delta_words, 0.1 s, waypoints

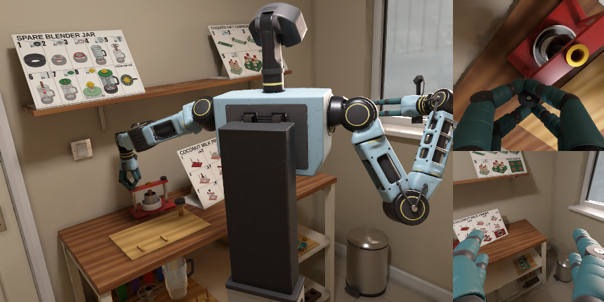R 537 247 1170, -23 20 95, 97 9 22, 112, tips 19 -66 131, 19 66 131, -19 66 131, -19 -66 131. L -482 581 1500, 0 100 0, 99 0 -17, 0, tips 20 1 127, 19 -10 131, -19 -4 128, -19 11 130. Base. Camera 1588, -2 29 96, 100 8 0

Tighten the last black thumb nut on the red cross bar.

R right 1 tipaway 0 L right 2 up 1 near 1 tipaway 0 open 30t499525504i500488501m500478504r500510501 B500500500
